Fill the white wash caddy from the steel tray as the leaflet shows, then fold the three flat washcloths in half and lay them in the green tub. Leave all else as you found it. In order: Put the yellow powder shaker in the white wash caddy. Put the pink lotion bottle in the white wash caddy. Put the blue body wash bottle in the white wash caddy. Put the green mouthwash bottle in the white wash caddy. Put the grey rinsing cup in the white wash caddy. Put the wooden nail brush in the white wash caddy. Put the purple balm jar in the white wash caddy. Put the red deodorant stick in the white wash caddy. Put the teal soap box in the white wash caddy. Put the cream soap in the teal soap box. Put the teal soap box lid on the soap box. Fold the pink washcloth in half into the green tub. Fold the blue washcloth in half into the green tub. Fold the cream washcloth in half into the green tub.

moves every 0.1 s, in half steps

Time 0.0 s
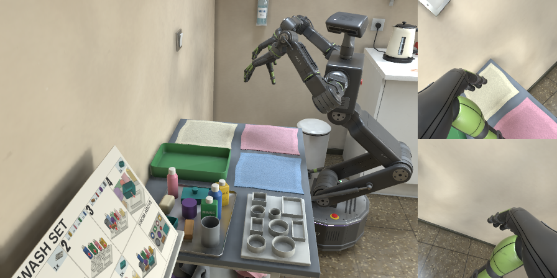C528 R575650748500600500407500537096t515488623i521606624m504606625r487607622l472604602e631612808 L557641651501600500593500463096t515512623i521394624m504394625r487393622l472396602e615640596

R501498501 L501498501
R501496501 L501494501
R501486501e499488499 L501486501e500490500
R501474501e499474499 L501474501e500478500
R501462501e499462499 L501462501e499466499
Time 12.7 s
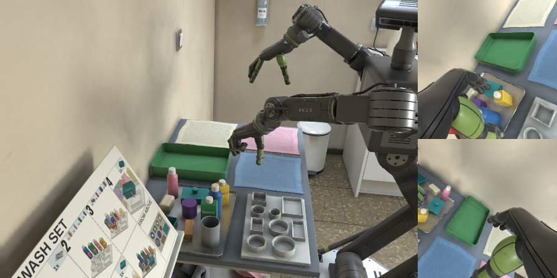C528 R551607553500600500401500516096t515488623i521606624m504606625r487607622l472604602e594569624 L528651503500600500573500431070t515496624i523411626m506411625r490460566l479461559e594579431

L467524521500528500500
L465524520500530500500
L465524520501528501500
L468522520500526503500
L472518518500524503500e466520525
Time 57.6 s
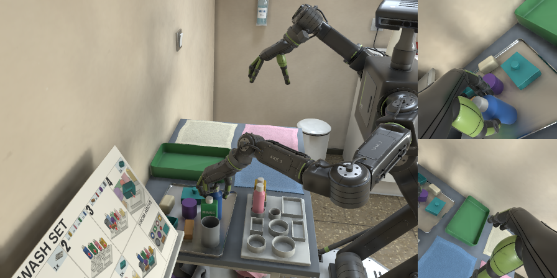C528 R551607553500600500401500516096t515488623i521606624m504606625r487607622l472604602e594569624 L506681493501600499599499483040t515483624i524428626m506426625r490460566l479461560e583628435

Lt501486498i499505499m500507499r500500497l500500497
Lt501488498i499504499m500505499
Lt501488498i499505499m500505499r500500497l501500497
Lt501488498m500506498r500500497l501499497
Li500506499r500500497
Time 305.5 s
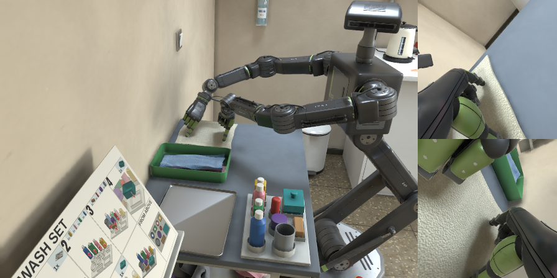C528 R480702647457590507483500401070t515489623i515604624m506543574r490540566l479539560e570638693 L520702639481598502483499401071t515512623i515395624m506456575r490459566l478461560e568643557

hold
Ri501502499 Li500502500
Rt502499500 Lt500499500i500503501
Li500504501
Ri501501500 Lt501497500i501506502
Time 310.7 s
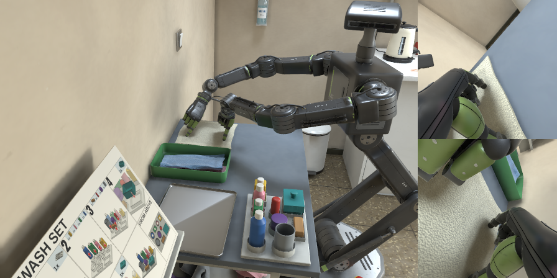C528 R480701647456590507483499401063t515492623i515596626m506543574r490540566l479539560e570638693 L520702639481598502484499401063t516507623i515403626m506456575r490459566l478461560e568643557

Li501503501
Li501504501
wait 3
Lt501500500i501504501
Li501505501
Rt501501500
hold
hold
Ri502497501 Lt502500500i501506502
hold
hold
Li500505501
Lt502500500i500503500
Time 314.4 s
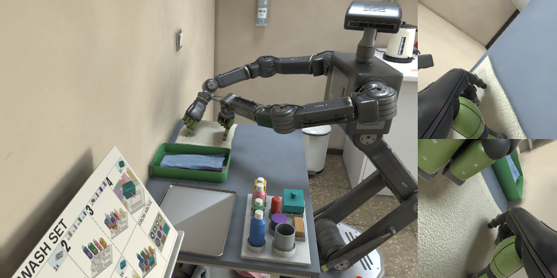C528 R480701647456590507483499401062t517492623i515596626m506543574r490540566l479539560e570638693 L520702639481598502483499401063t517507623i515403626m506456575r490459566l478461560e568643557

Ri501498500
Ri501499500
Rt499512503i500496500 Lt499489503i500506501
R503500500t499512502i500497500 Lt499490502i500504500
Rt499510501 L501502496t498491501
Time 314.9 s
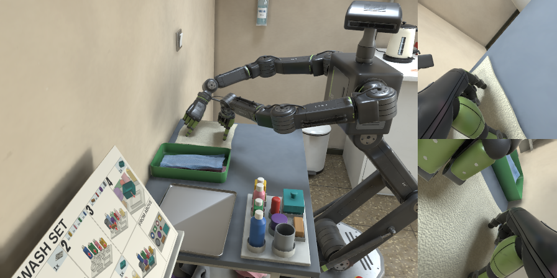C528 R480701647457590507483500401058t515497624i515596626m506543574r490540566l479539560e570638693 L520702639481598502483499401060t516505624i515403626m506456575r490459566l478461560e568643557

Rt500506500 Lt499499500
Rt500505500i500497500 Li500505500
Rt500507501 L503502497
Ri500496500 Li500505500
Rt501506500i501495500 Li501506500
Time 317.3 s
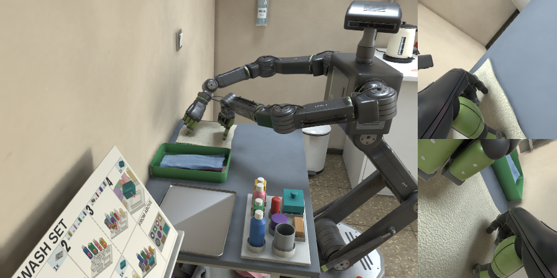C528 R480701647457590507483500401040t514508624i515583626m506543574r490540566l479539560e570638693 L520702639481598502484499401051t515502624i515417625m506456574r490459566l479461559e568643557

Rt502514500i502487499m500500497r500500497l500500497 Lt501480501i502519498
Rt502519499i502481498 Lt501481501i502518498m500500497r500500497l501500497
Rt502519498i502483498m500500497r500500497l501500497 Lt501483499i502515498m500500497r500500497l501500498
Rt501517497i501485497m500500497r500500497 Lt501484498i501510498m500500497l501500498
Rt501515497i501487497m500500497r500500497l501501498 Lt502485498i501509498m500500497r500500497l500500498
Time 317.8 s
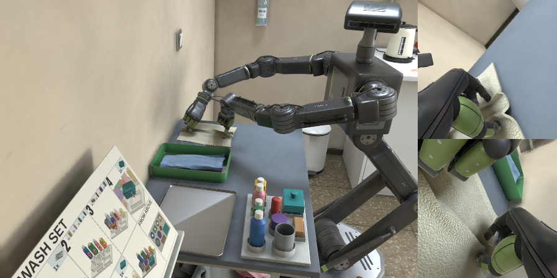C528 R480701647457590507483500401010t515528623i516563623m506543569r490540562l479540556e570638693 L519702638480598501484498401021t514484624i517438623m506456569r490460561l479460555e568643557

Rt501512497i501489497m500500497r500500497l500500498 Lt502484497i501511497m500500497l500500498
Rt501509498i501490498m500500497r500500497l500500498 Lt502486498i501511498m500500497r500499497l500500498
Rt501509498i501491498m500500497l500500498 Lt502487497i501510498m500500497l500499498
Rt501509498i501490498m500500497r500501497l500501498 Lt501489498i500508499m500500497r500499498
Rt501511497i501489497l500501498 Lt501489498i501508498m500499498r500499498l500499499
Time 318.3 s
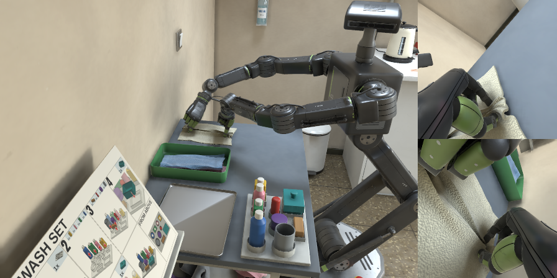C528 R480701647457590507483500401004t515532623i516559624m507543565r490541558l479540552e570638693 L520702639480598502484498401006t515473623i517448622m506456564r490459557l478459552e568643557

Rt501511497m500501498 Lt501489498i501508498l500499499
Rt501512497i502488496r499501499l500501499 Lt502488497i502509497m500499499r499499499
Rt501512497m500501499 Lt502487497i502510497r499499499
Rt501512497i502487496m500501499r500502499 Li502510497
Lt501486497i501511497
Rt501513496 Lt501485496i501512496r500499500
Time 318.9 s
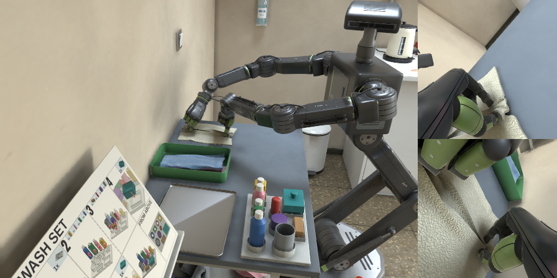C528 R480701647457590507483500401003t515533623i516558624m507545562r490543556l478542551e570638693 L520701639480598502484499401005t515473624i518451623m506455563r490457556l478459551e568643557

Rt501514496i502486495 Lt501483496i501513495
Li502513495
Lt502482495
R501498499 L501500496t502481495i502513495
R501496499 L501498496i502514495
R500494500 L503496497i501514494
R501490499t501514496i503486495 L504494496t501480494i498515493
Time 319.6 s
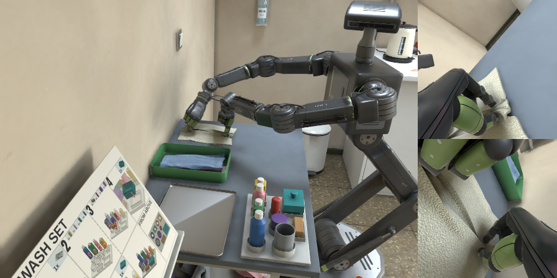C528 R480701647457590507483500401002t516535623i516557624m507545562r490543556l478542551e570637693 L520701639481598502484499401004t515473625i520453625m506455563r490457556l478458551e568643557

R501486499e496488499 L503490494t502477494i500516492
R501484499i502486495 L503484497
R503478500t499512496 L504480498
R504476498 L504476498
R503472497t500513495i503485494 L504474498
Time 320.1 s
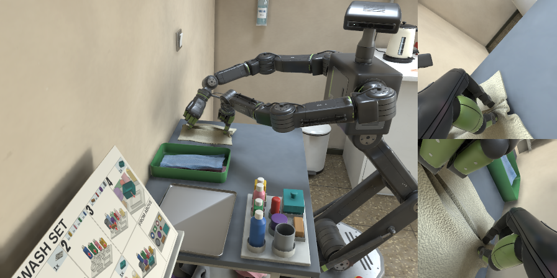C528 R480697647457590507483500401000t517537623i516556625m507545562r490543556l478542551e570634694 L520697639481598502484499401003t514471625i518451625m506455563r490457556l478458551e567641555

R503470497 L503472497
R501468499 L503468497e496478499
R501466499 L503466497
R503464497 L503466497
R504464498 L504466498
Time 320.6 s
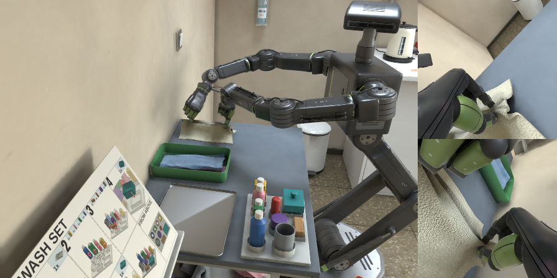C528 R480689647457590507483500401000t518537623i517556625m507545562r490543556l478542551e571630695 L520689639481598502484499401003t514471625i518451625m506455563r490457556l478458551e566636554

R501464499 L504464498
R501464499 L503464497
R503464497 L503466497
R503464497 L503466497
R503468497 L504466498
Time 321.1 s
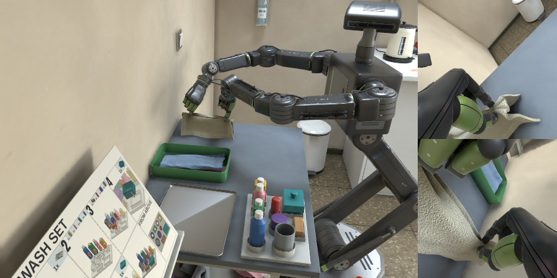C528 R480680647457590507483500401000t518537623i517556625m507545562r490543556l478542551e571626697 L520681639481598502484499401003t514471625i518451625m506455563r490457556l478458551e565632553

R501470499 L503470500
R503474500e497484497 L503476497e499494507
R504478498 L503480497e499488504
R503482497 L503484497e497486506
R503490497 L503488497
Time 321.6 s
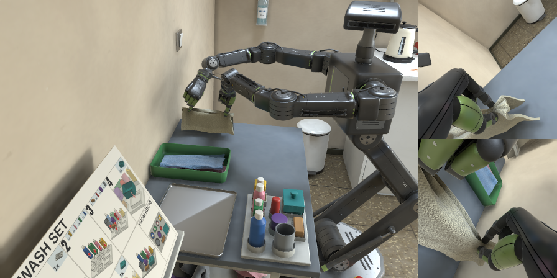C528 R480674647457590507483500401000t518537623i517556625m507545562r490543556l478542551e571623697 L520675639481598502484499401003t514471625i518451625m506455563r490457556l478458551e565628553

R501494499
hold
hold
hold
hold
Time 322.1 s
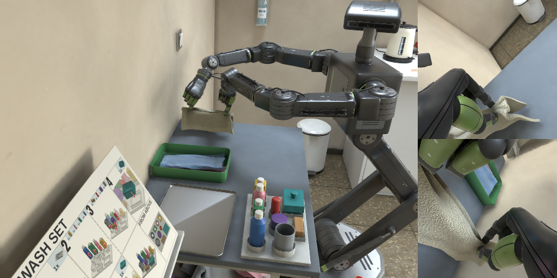C528 R480674647457590507483500401000t518537623i517556625m507545562r490543556l478542551e571622697 L520674639481598502484499401003t514471625i518451625m506455563r490457556l478458551e565628553

hold
hold
hold
hold
hold
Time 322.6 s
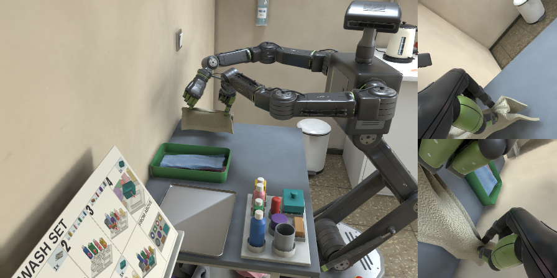C528 R480674647457590507483500401000t518537623i517556625m507545562r490543556l478542551e571622697 L520674639481598502484499401003t514471625i518451625m506455563r490457556l478458551e565628553

hold
hold
hold
hold
hold
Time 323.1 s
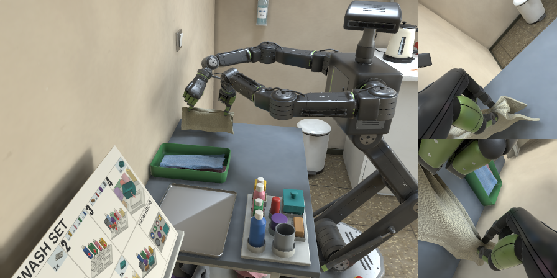C528 R480674647457590507483500401000t518537623i517556625m507545562r490543556l478542551e571622697 L520674639481598502484499401003t514471625i518451625m506455563r490457556l478458551e565628553

hold
hold
hold
hold
hold
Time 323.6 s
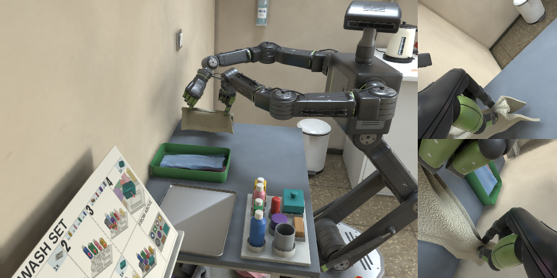C528 R480674647457590507483500401000t518537623i517556625m507545562r490543556l478542551e571622697 L520674639481598502484499401003t514471625i518451625m506455563r490457556l478458551e565628553

hold
hold
hold
hold
hold
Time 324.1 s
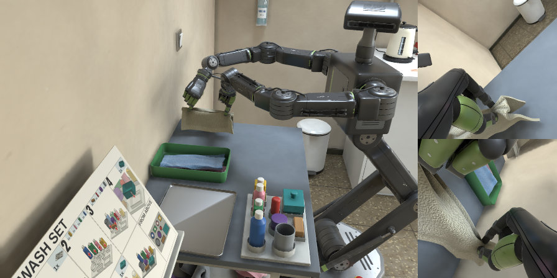C528 R480674647457590507483500401000t518537623i517556625m507545562r490543556l478542551e571622697 L520674639481598502484499401003t514471625i518451625m506455563r490457556l478458551e565628553

hold
hold
hold
hold
hold
hold
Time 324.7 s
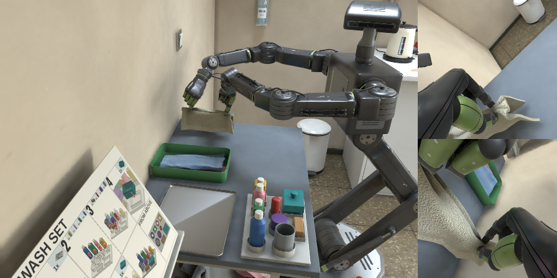C528 R480674647457590507483500401000t518537623i517556625m507545562r490543556l478542551e571622697 L520674639481598502484499401003t514471625i518451625m506455563r490457556l478458551e565628553

hold
hold
B501502500
B503512500
B506527499
B509541499
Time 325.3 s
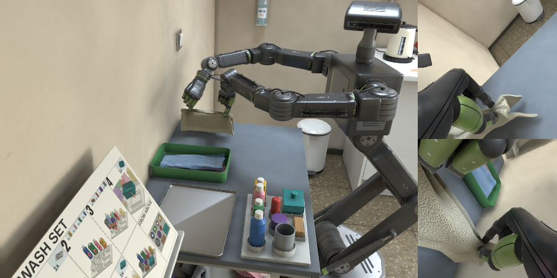C528 R479674642457590507483499401000t518537623i517556625m507545562r490543556l478542551e570622691 L519675633481598502483498401003t514471625i518451625m506455563r490457556l478458551e564628548

L502496483 B511551499
B512556499
B512555499
B510548499
B508537499
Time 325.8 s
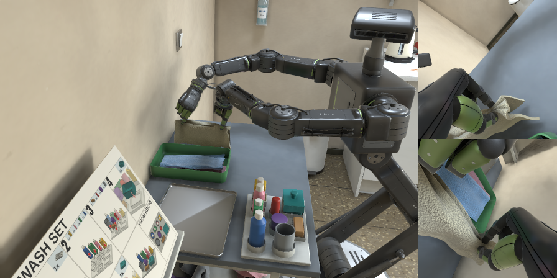C528 R475674612457590508483501401000t518537623i517556625m507545562r490543556l478542551e566622664 L514674603481598503483499401003t514471625i518451625m506455563r490457556l478458551e559628520

B505522499
hold
hold
hold
hold
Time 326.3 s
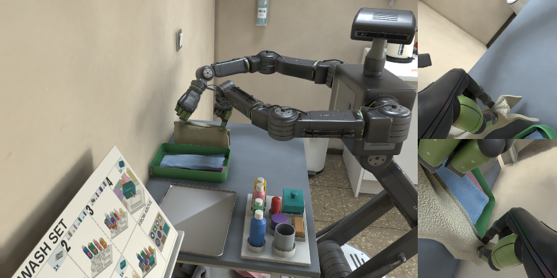C528 R474674610457590507482500402000t518537623i517556625m507545562r490543556l478542551e566622659 L514674601481598502483499401003t514471625i518451625m506455563r490457556l478458551e558628515

hold
hold
hold
hold
hold
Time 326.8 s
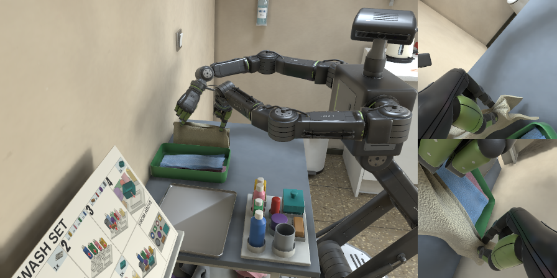C528 R474674609457590508483500402000t518537623i517556625m507545562r490543556l478542551e565622658 L514674600481598502483499401003t514471625i518451625m506455563r490457556l478458551e558628514

hold
hold
hold
hold
hold
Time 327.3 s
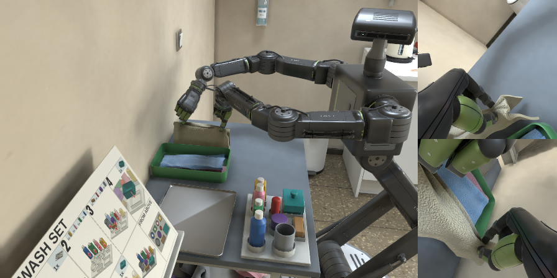C528 R474674609457590508483500402000t518537623i517556625m507545562r490543556l478542551e565622658 L514674600481598502483499401003t514471625i518451625m506455563r490457556l478458551e558628514

hold
hold
hold
hold
hold
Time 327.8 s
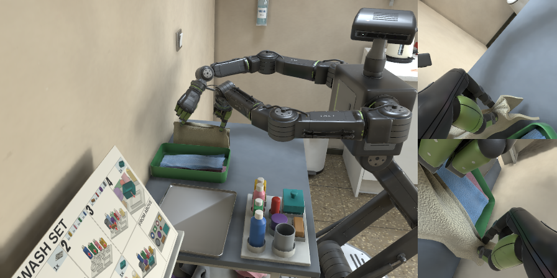C528 R474674609457590508483500402000t518537623i517556625m507545562r490543556l478542551e565622658 L514674600481598502483499401003t514471625i518451625m506455563r490457556l478458551e558628514

hold
hold
hold
hold
hold
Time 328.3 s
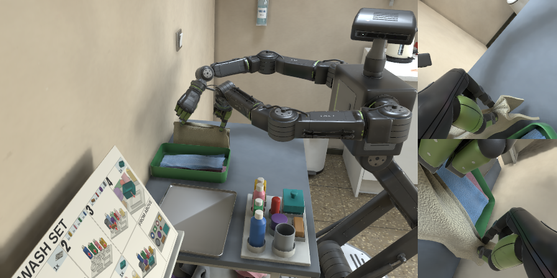C528 R474674609457590508483500402000t518537623i517556625m507545562r490543556l478542551e565622658 L514674600481598502483499401003t514471625i518451625m506455563r490457556l478458551e558628514

hold
hold
hold
hold
hold
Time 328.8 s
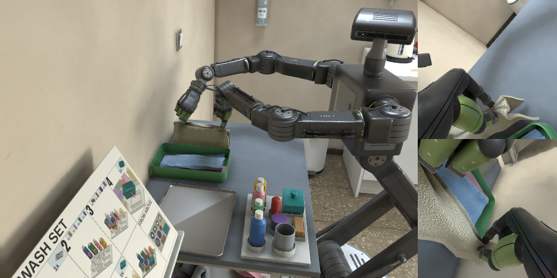C528 R474674609457590508483500402000t518537623i517556625m507545562r490543556l478542551e565622658 L514674600481598502483499401003t514471625i518451625m506455563r490457556l478458551e558628514

hold
hold
hold
hold
hold
hold
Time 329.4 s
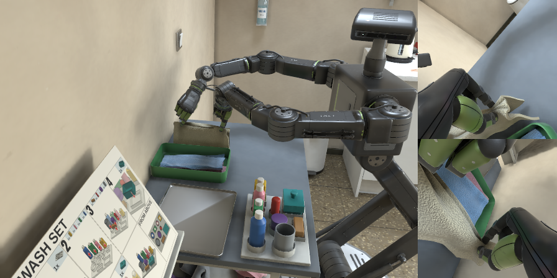C528 R474674609457590508483500402000t518537623i517556625m507545562r490543556l478542551e565622658 L514674600481598502483499401003t514471625i518451625m506455563r490457556l478458551e558628514

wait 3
R503498494 L503500494
R501502490 L500502492
R499506483 L498506487
R496508480 L498508485
R496510475 L498510482
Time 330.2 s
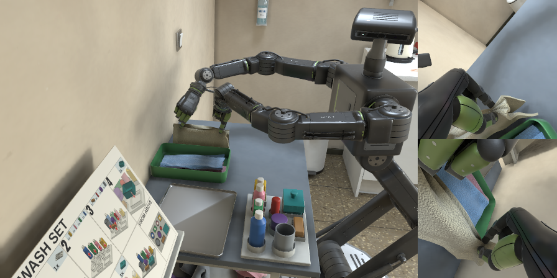C528 R473676607457590508483500402000t518537623i517556625m507545562r490543556l478542551e564623656 L513676598481598502483499401003t514471625i518451625m506455563r490457556l478458551e558629513

R496512475 L498512479
R496512472 L496512477
R496512472 L496512477
R496512472 L498512479
R496512472 L496514477
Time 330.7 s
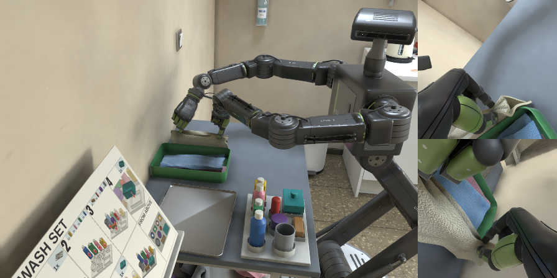C528 R472680600457590508483500402000t518537623i517556625m507545562r490543556l478542551e561625651 L511680593481598502483499401003t514471625i518451625m506455563r490457556l478458551e558632509

R496512472 L496512475
R497512470 L498512473
R497510470 L496510472
R497510470 L498510473
R499510472 L499510472
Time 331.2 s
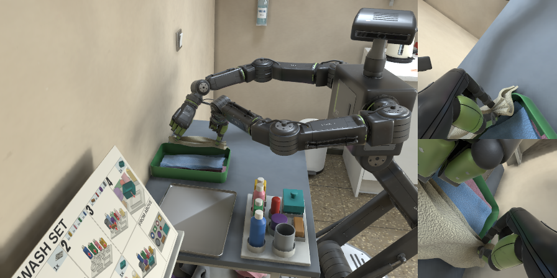C528 R470684592457590508483500402000t518537623i517556625m507545562r490543556l478542551e559628646 L510684586481598502483499401003t514471625i518451625m506455563r490457556l478458551e559634504

R499510472e489502474 L499510469
R497508470 L497510470
R499506469 L497510470
R499510469 L497508470
R497508470 L497508468e502502480
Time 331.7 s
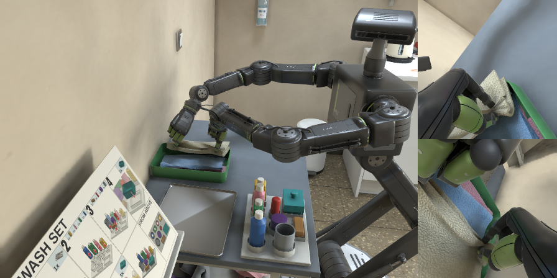C528 R469687585457590508483500402000t518537623i517556625m507545562r490543556l478542551e557629640 L508687579481598502483499401003t514471625i518451625m506455563r490457556l478458551e559637498

R499506469 L499508469e502500480
R499504469 L497506468
R499506469 L497504470
R497506470 L496506469
R499506469 L497506470
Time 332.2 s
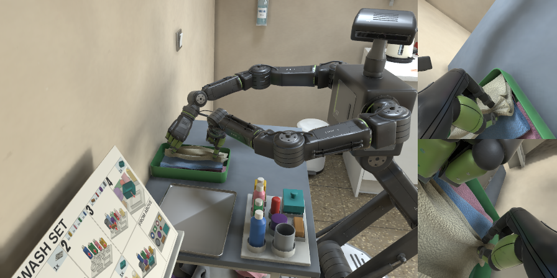C528 R467689577457590508483500402000t518537623i517556625m507545562r490543556l478542551e555630632 L507690570481598502483499401003t514471625i518451625m506455563r490457556l478458551e560638492

R499506469 L499506469
R499506469 L499506469
R499506469 L497508470
R499504475 L498506473
R501504479 L499504477
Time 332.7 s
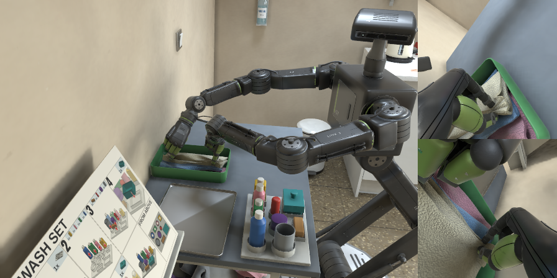C528 R466692569457590508483500402000t518537623i517556625m507545562r490543556l478542551e553633624 L506692563481598502483499401003t514471625i518451625m506455563r490457556l478458551e561639487

R502504483 L499504483
R501502487 L500502489
L500500494
hold
hold
